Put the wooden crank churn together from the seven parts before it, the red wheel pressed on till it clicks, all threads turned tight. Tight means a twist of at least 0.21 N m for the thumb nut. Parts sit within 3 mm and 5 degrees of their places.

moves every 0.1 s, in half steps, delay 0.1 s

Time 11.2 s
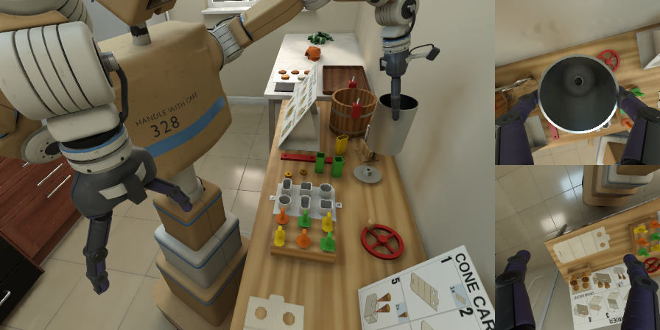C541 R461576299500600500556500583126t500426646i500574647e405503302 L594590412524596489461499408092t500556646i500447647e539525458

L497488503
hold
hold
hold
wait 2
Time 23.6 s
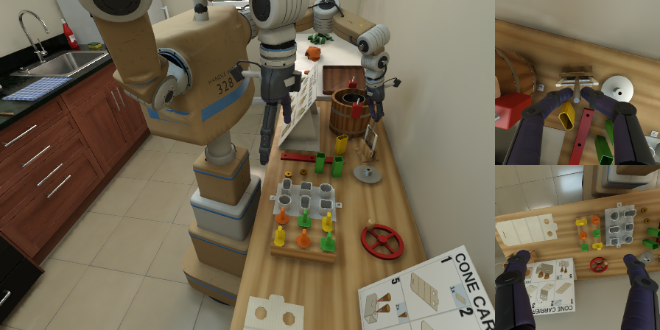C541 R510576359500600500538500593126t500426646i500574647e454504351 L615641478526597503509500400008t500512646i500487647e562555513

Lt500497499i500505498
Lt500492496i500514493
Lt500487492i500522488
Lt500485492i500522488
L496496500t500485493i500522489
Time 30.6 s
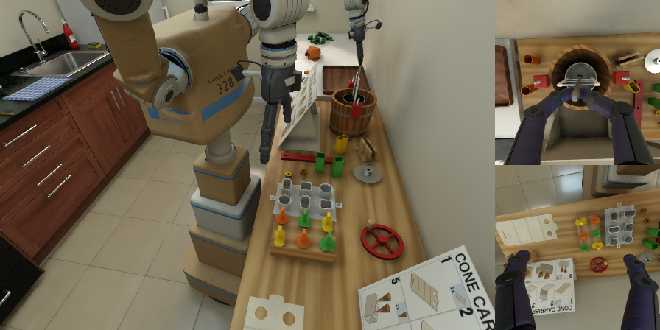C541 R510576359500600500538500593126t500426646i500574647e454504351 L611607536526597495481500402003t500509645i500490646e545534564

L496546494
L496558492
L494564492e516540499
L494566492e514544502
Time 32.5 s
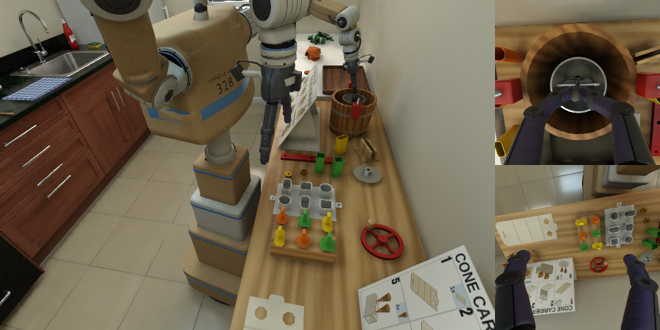C541 R510576359500600500538500593126t500426646i500574647e454504351 L610638534526596495481500402004t500510645i500489646e549551565

L498476498t500509500i500491500
L498452498t500511500i500490499
L496432496t500508501i500493500
L496426486500500498500i500497500
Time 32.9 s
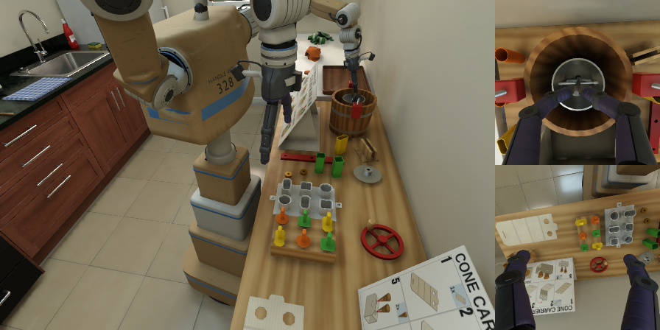C541 R510576359500600500538500593126t500426646i500574647e454504351 L611634534526597495480500402020t500518645i500482646e549550566

L495438462500500496500
L496458432500500496500t500506500i500494500
L495478402500500494500t500508500i500492500
L492494382500500492500
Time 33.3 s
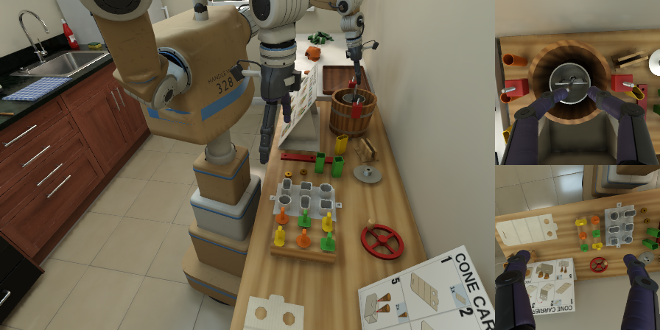C541 R510576359500600500538500593126t500426646i500574647e454504351 L610622527528596494480500402028t500523646i500478646e549544563

L489508374498500492500e537492423
L489516372498500492500e537496413
L490524376498500490500e535506409
L492530374498502490500e531514403
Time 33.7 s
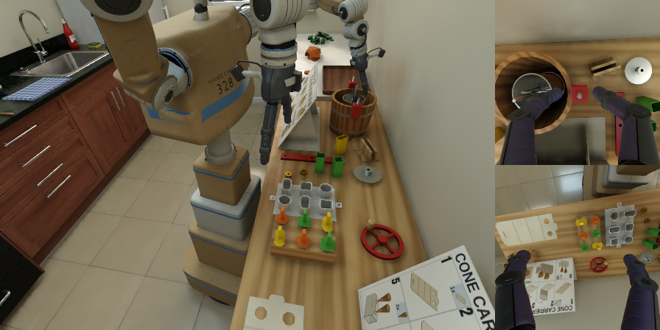C541 R510576359500600500538500593126t500426646i500574647e454504351 L609624502533594494481501402042t500530646i500471646e556543548

L492536376498502490500
L492540378498500490500
L492546380496500490500
L492554384496500490500
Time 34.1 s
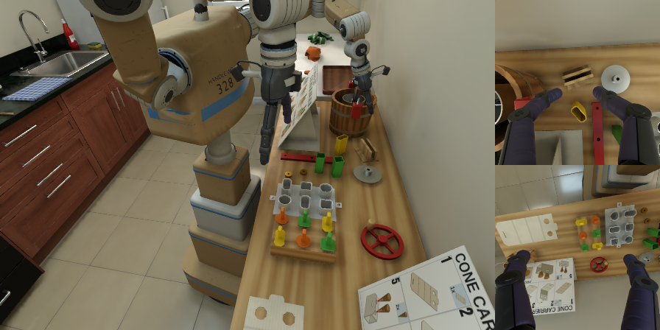C541 R510576359500600500538500593126t500426646i500574647e454504351 L608631477539592493480501402042t500530646i500471646e561546528

L492564394498502490500
L493574404498502490500
L493580424498500490500
L494580446498500492500
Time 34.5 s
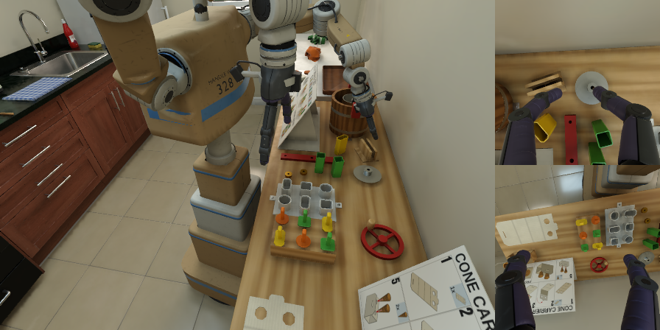C541 R510576359500600500538500593126t500426646i500574647e454504351 L607645453544589491480500402042t500530646i500471646e561557506

L497566474498500492500
L500548492
L502524502
hold
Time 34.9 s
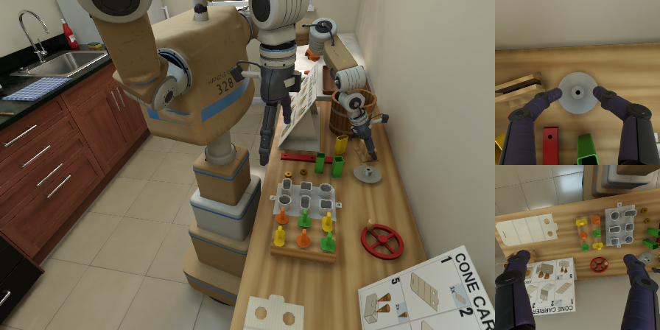C541 R510576359500600500538500593126t500426646i500574647e454504351 L606659445548587491480500402042t500530646i500471646e557568496

hold
L498496504
L498500504
L498516504
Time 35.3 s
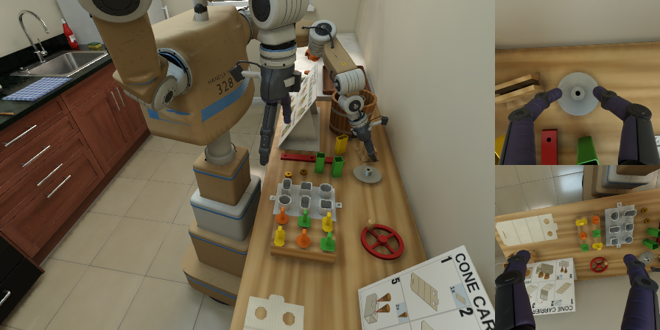C541 R510576359500600500538500593126t500426646i500574647e454504351 L606660445549587490480500402042t500530646i500471646e557569496

L496536504
L496558504500502498500
L498570504
L498564504
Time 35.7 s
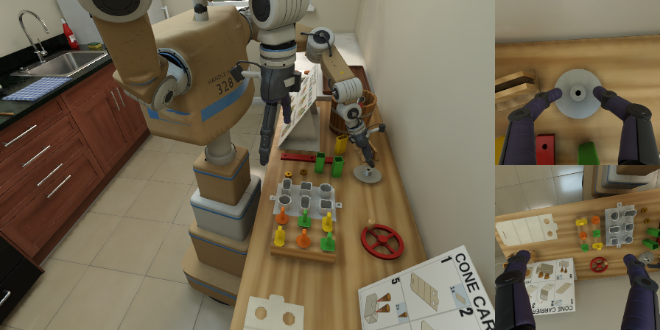C541 R510576359500600500538500593126t500426646i500574647e454504351 L606670445549587490479501402042t500530646i500471646e555575494

L496552502t500495500i500505500
L498540502t500495499i500506499
L498530504t500495500i500504500
L498514504t500492500i500508500
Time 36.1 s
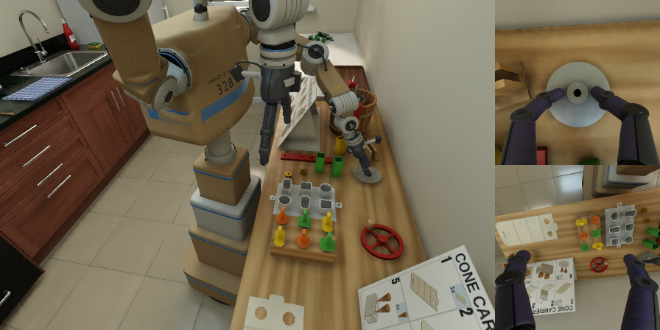C541 R510576359500600500538500593126t500426646i500574647e454504351 L607681445549587490479500402034t500526646i500475646e551584491

Lt500495499i500507499
Lt500496500i500503500
Lt500496499i500504499
Lt500490497i500513496
Lt500484494i500521492
Lt500483493i500524490
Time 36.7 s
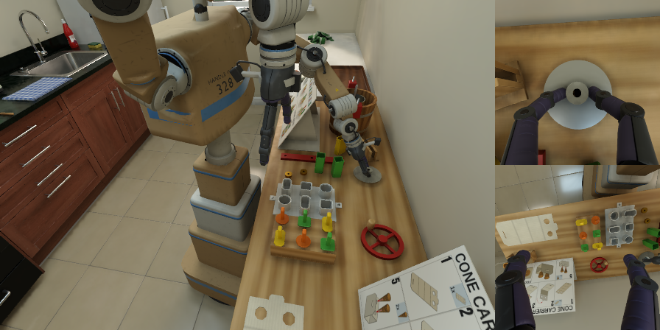C541 R510576359500600500538500593126t500426646i500574647e454504351 L606682445549586490479500402026t500521646i500479646e549586490

hold
hold
Lt500484494
L498496504
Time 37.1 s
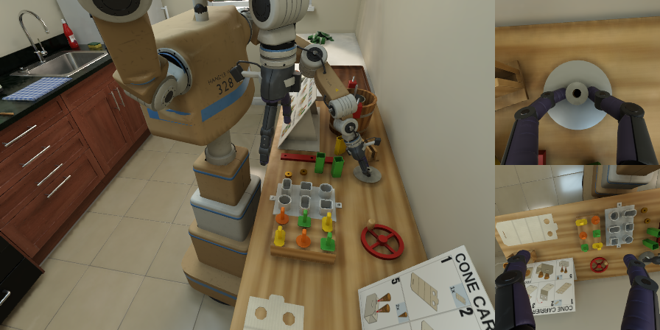C541 R510576359500600500538500593126t500426646i500574647e454504351 L606682445549586490479500402024t500520646i500480646e549586490

L498494506
hold
hold
hold
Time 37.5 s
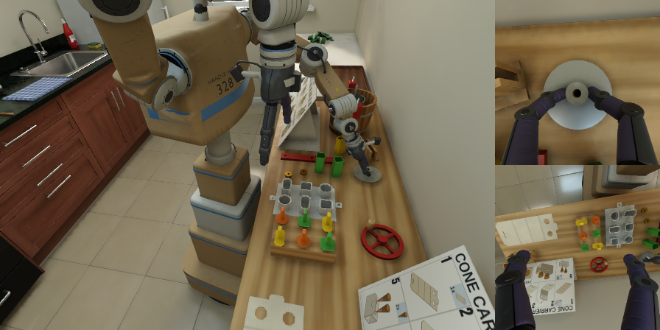C541 R510576359500600500538500593126t500426646i500574647e454504351 L607682446549586490479500402024t500520646i500480646e550586491

L496472502498498500500
L496448504498496500500
L498420508500490500500
L496402510500486500500
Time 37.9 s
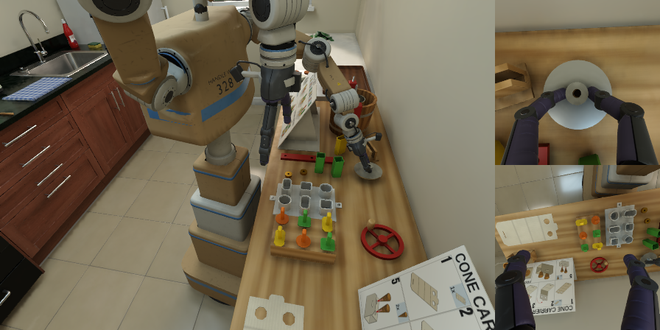C541 R510576359500600500538500593126t500426646i500574647e454504351 L606676446550586490481500402024t500520646i500480646e552582493

L499384516500484500500
L497380524500484500500
L497378538502482502500
L498386550502480502500
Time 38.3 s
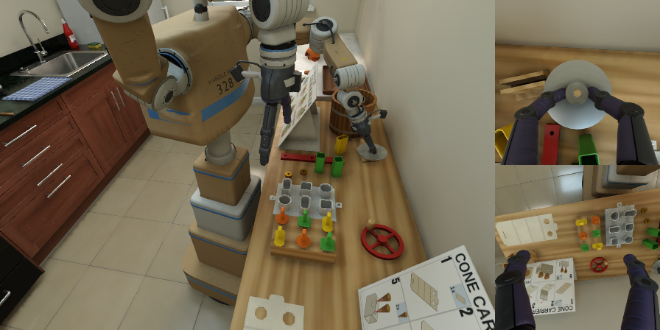C541 R510576359500600500538500593126t500426646i500574647e454504351 L606653450551586495492499400024t500520646i500480646e558567498

L498392568500480500500
L499402582500482500500e510430562
L499420596502482502500e504428560
L498434608502480502500e496424564
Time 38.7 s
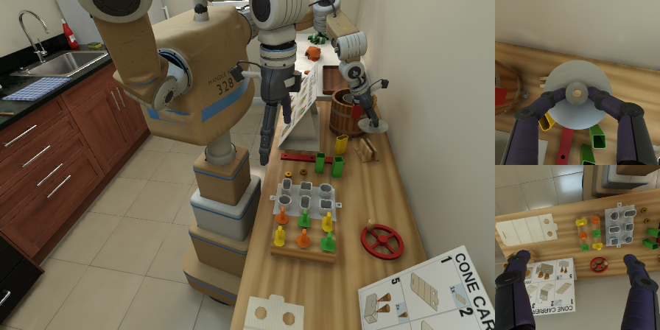C541 R510576359500600500538500593126t500426646i500574647e454504351 L606633463551586501505499400024t500520646i500480646e561553508

L496446618500480502500e495438576
L496460620500480502500e493460582
L498468622502480500500e491478586
L498474620502482500500e487488587
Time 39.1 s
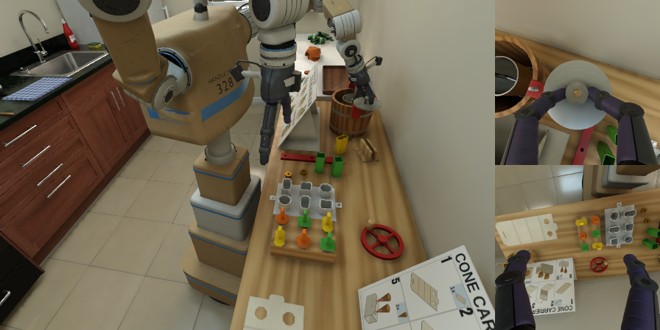C541 R510576359500600500538500593126t500426646i500574647e454503351 L606623487550586508518499402024t500520646i500480646e560540525

L498476612500484502500e483492583
L497478596500486502500e482494569
L497484572502488500500
L496488548502492500500
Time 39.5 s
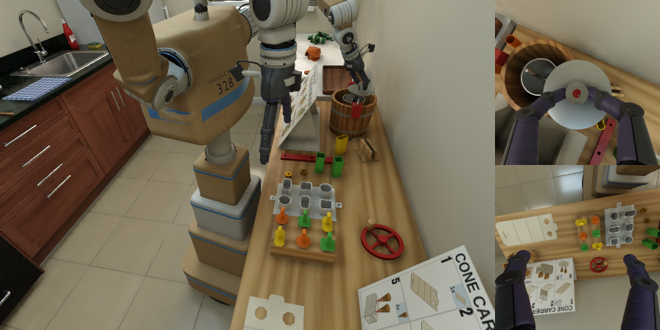C541 R510576359500600500538500593126t500426646i500574647e454504351 L606619509548587514529499404024t500520646i500480646e557538543

L497492524
hold
L498496500
hold
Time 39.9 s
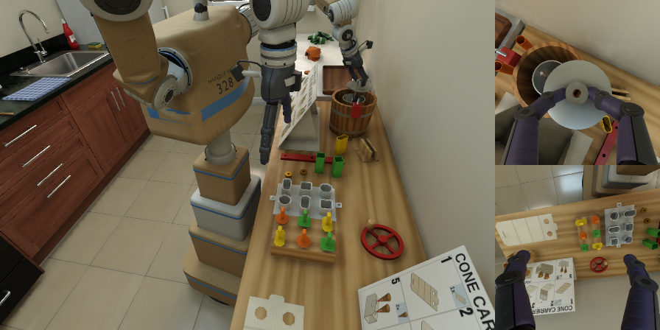C541 R510576359500600500538500593126t500426646i500574647e454504351 L606619513548587515531500405024t500520646i500480646e555538548

L496496502
L501496518
L505496538
L510496556
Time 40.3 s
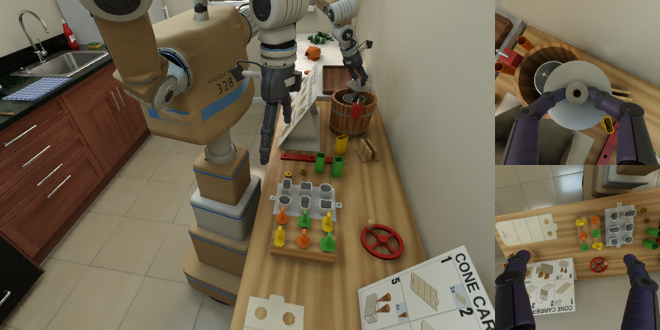C541 R510576359500600500538500593126t500426646i500574647e454504351 L607619516547587516531500405024t500520646i500480646e555538549

L512498564
L510500560
L508502552
L505506538
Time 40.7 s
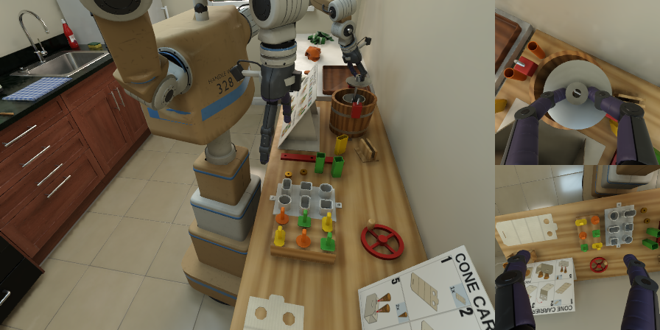C541 R510576359500600500538500593126t500426646i500574647e454504351 L610620528547587515531500405024t500520646i500480646e551541559

L503512528502498500500
L501516516
L498518506500500500500
L496518500
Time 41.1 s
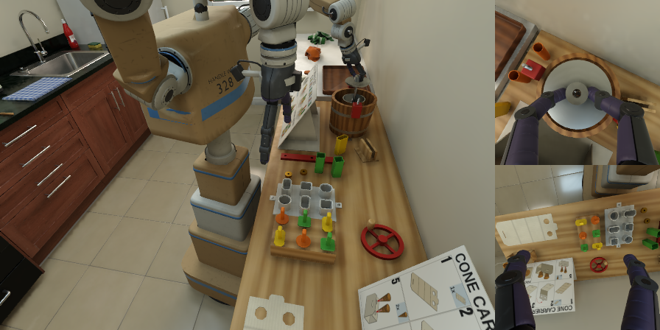C541 R510576359500600500538500593126t500426646i500574647e454504351 L611623533547587516532501405024t500520646i500480646e549543563

L496520498
L496518498
L498520498
L498524498
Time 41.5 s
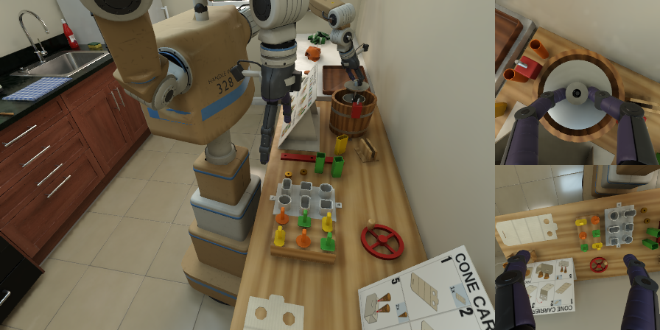C541 R510576359500600500538500593126t500426646i500574647e454504351 L611628533547587516531500405024t500520646i500480646e550546563

L498528500
L496528500
L496528500
L498526500
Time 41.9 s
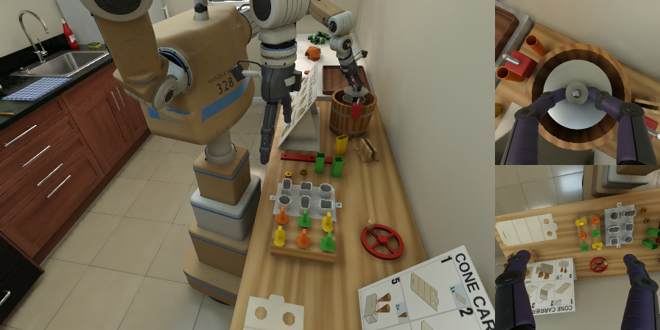C541 R510576359500600500538500593126t500426646i500574647e454504351 L611635533547587516531500405024t500520646i500480646e551549562

L498526500e506528498
L498522500e504528500
L498518500e504522498
L496510498
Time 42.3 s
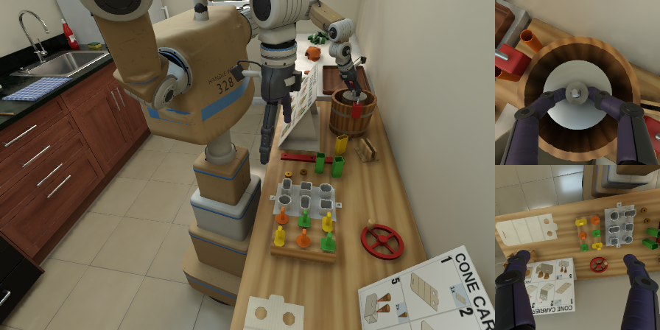C541 R510576359500600500538500593126t500426646i500574647e454504351 L611641534547587516531500405024t500520646i500480646e552554562

L494504498
L494502498
L494502500
L496502500
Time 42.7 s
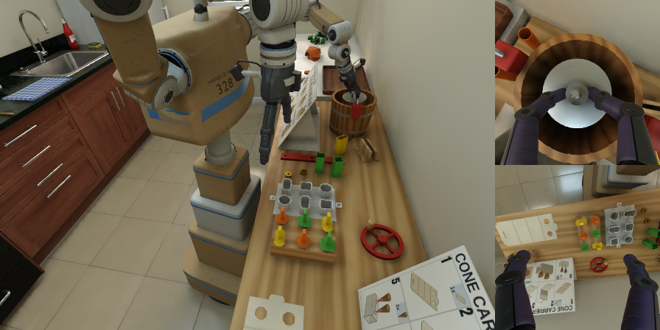C541 R510576359500600500538500593126t500426646i500574647e454504351 L611642533547587516531500405024t500520646i500480646e552555562

L496506500
hold
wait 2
L496500500
L496498500
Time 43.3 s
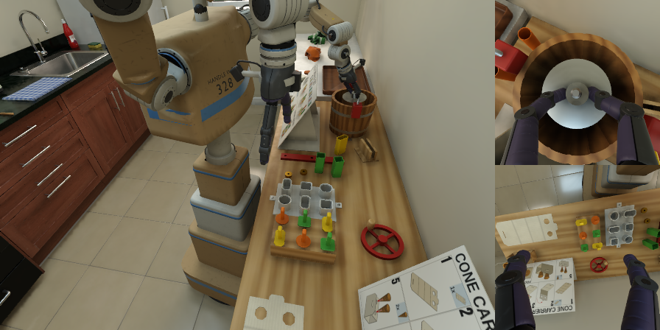C541 R510576359500600500538500593126t500426646i500574647e454504351 L611643533548586516531500405024t500520646i500480645e552555562

L494498498
hold
L496500498
L496500498
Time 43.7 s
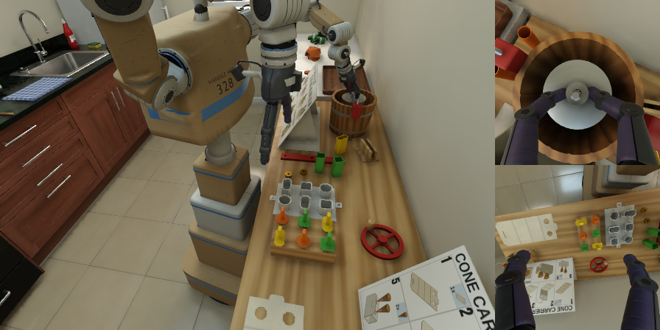C541 R510576359500600500538500593126t500426646i500574647e454504351 L611643533547587516531500405024t500520646i500480646e552555562

hold
hold
hold
hold
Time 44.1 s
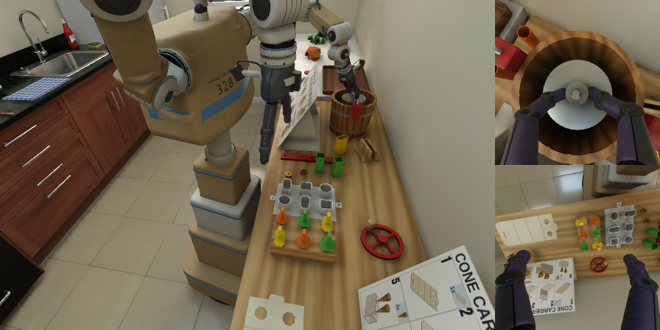C541 R510576359500600500538500593126t500426646i500574647e454504351 L611643533547587516531500405024t500520646i500480646e552555562

L498496500
hold
hold
L496496498
hold
L498496500
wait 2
Lt500485494i500522491
L498498498t500493498i500511497
L498500498t500501500i500500501
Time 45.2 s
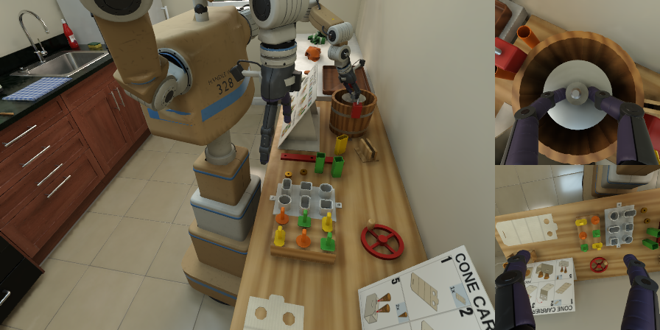C541 R510576359500600500538500593126t500426646i500574647e454504351 L611643533547587516531500405024t500520646i500480646e552555562

Lt500502500i500498500
L496496498t500504500i500496500
L496480498504500502500t500507500i500494500
L492462496508502504500i500493500
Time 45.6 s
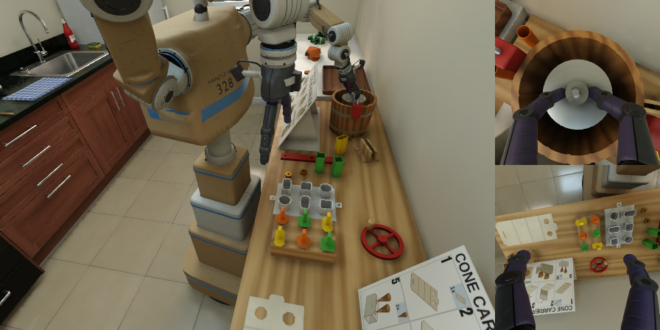C541 R510576359500600500538500593126t500426646i500574647e454504351 L611643533547587516531500405030t500523646i500477646e552556562

L474458487520506507500i500496500
L451466472534510513500e535464419
L430476444543512518500e547452366
L423484423543510518500e542450324
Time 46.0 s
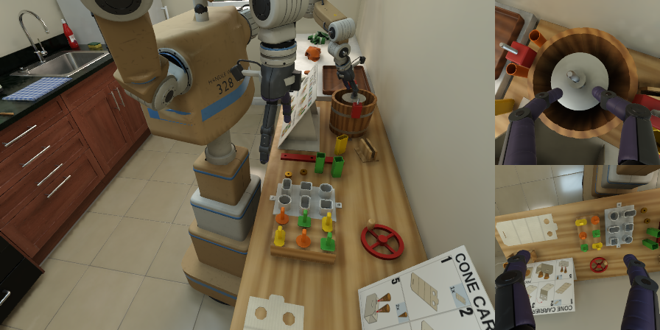C541 R510576359500600500538500593126t500426646i500574647e454504351 L604636530542586528526518405040t500529646i500472646e555550554

L431494404533506515500e523458313
L442502392520506511500t500504500i500496500e499464318
L458510385506504508500e489488358
L466516383494504504500e488512398
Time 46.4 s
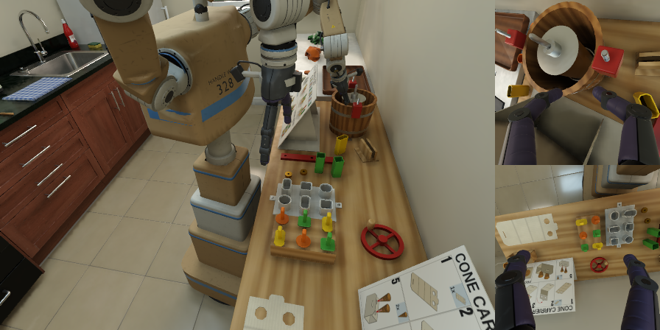C541 R510576359500600500538500593126t500426646i500574647e454504351 L591636509537583543518539410043t500530646i500470646e560541520

L468524387482504505500e492522432
L464532389476506505500
L456538397472510505500
L443544406468514505500
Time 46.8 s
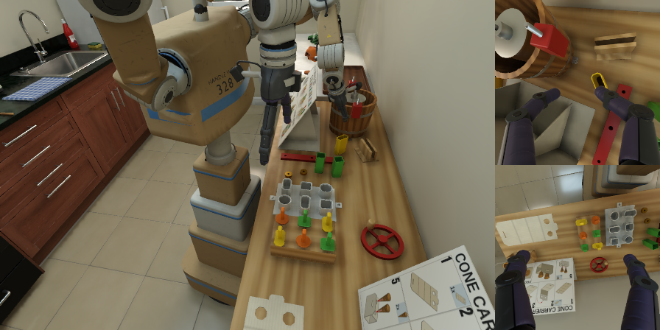C541 R510576359500600500538500593126t500426646i500574647e454504351 L584642485536588531513528405048t500532646i500468646e558544503

L425550427468518507500
L412554447470522509500
L411550471474526513500
L418542491480528513500
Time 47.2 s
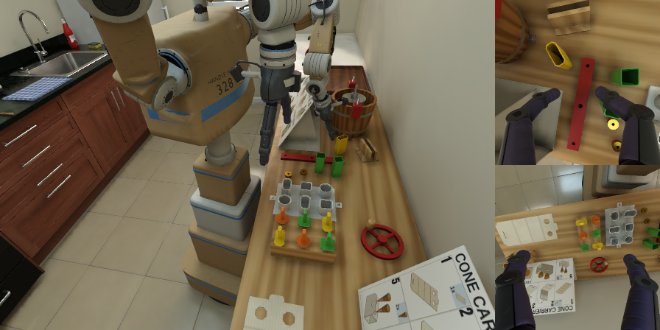C541 R510576359500600500538500593126t500426646i500574647e454504351 L569653470533594508499509400048t500532646i500468646e559550501

L436532504488526512500
L452522508492522510500
L474508507
L488502504498504502500
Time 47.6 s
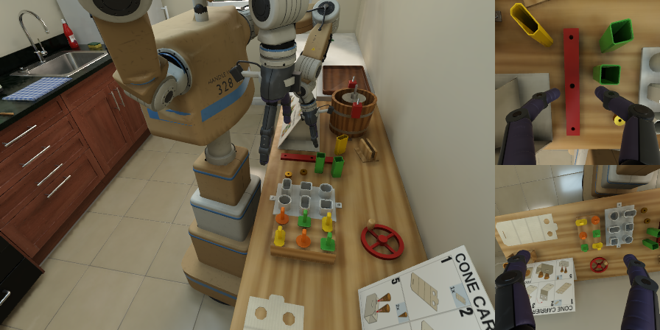C541 R510576359500600500538500593126t500426646i500574647e454504351 L557659470526596495482500402048t500532646i500468646e561555506

hold
hold
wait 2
L500498502
hold
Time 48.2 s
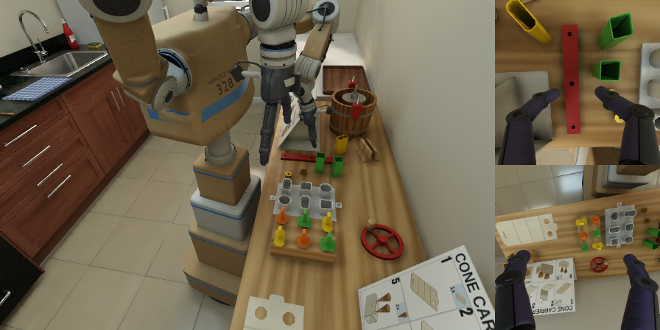C541 R510576359500600500538500593126t500426646i500574647e454504351 L556660470526597495481500402048t500532646i500468646e561556506

L500500502
hold
hold
hold
L498510510
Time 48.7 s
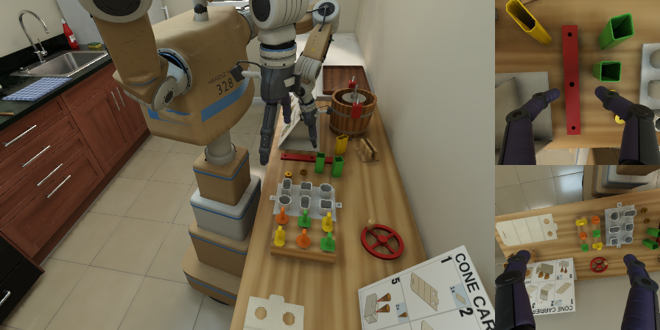C541 R510576359500600500538500593126t500426646i500574647e454504351 L556660470526597495481500402048t500532646i500468646e561556507

L497528518e507536520
L497550520e503564524
L499564518e501576526
L498570512500502500500e497570518
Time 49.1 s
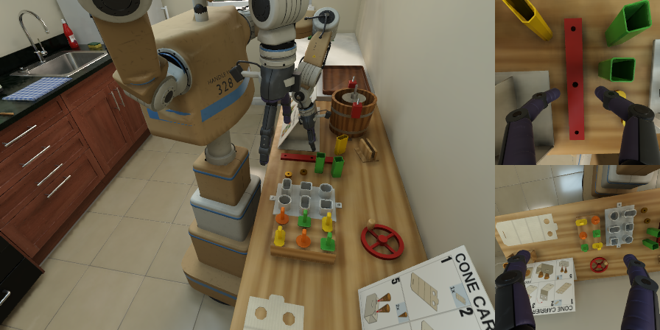C541 R510576359500600500538500593126t500426646i500574647e454504351 L556668473525597495481500402048t500532646i500468646e562563509

L498566506e492560508
L498556502e490556508
L498546502t500497500i500504500e491552514
L498534502t500493499i500510498e492536510
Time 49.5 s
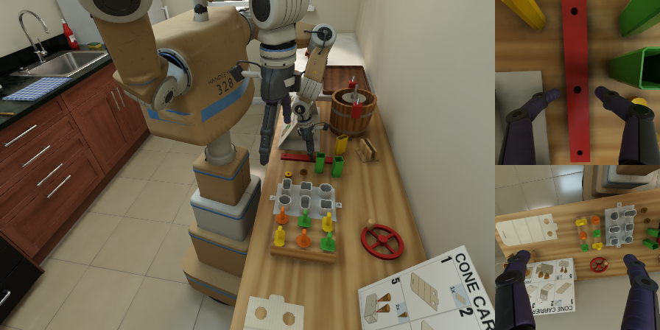C541 R510576359500600500538500593126t500426646i500574647e454504351 L556681474525597495480500402048t500532646i500468646e560576512

L498526502t500496500i500504500e494522502
Lt500495500i500504500e496512500
L498502500500500498500t500491498i500512497
Lt500482494i500526491
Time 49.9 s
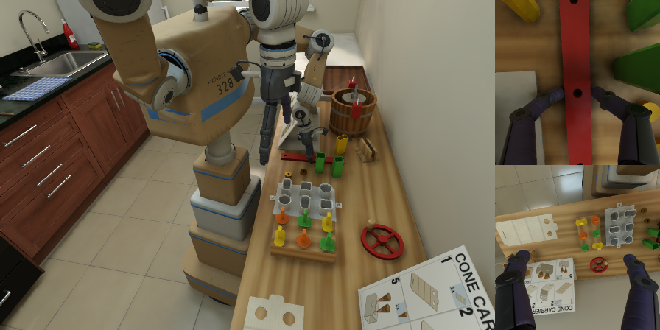C541 R510576359500600500538500593126t500426646i500574647e454504351 L556686474525597495481500402036t500527646i500474646e559582513

Lt500476491i500534485
Lt500479492i500530487
Lt500483494i500524491
L498496502t500479492i500529487
L490490492t500477491i500532485
L483480483t500478491i500531486
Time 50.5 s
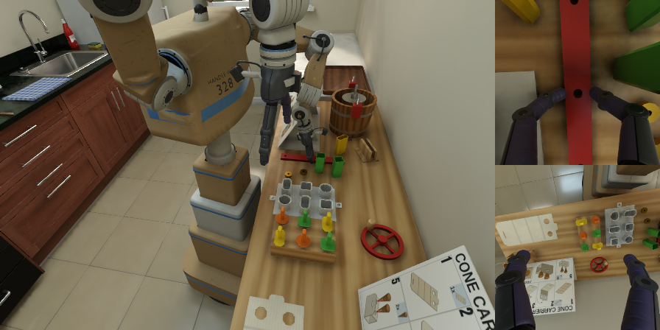C541 R510576359500600500538500593126t500426646i500574647e454504351 L556686474526596495480500402030t500524645i500478645e559582513

L485462485502500498500t500482494i500526490
L492444492506500492500t500480492i500529487
L498422496513496482500t500477491i500533485
L502404494521492473500t500476490i500535483e476434387
